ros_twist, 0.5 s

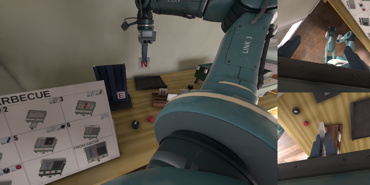R 363 -440 1058, -2 1 -100, 72 -70 -2, 8. L 309 288 1110, 0 1 -100, 0 -100 -1, 110. Base. Head -50 36. Camera 86 -67 1193, 52 -62 -59, -77 -64 0

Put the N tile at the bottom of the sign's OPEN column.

right_twist: {linear: {x: 0.155, y: 0.156, z: 0.065}, angular: {x: 0.00, y: 0.01, z: 0.13}}
right_gripper: {position: 0.000}
left_twist: {linear: {x: 0.000, y: 0.000, z: 0.000}, angular: {x: 0.00, y: 0.00, z: 0.00}}
left_gripper: {position: 0.110}
cmd_vel: {linear: {x: 0.000, y: 0.000}, angular: {z: 0.000}}
head: {pan: 0.00, tilt: 0.00}
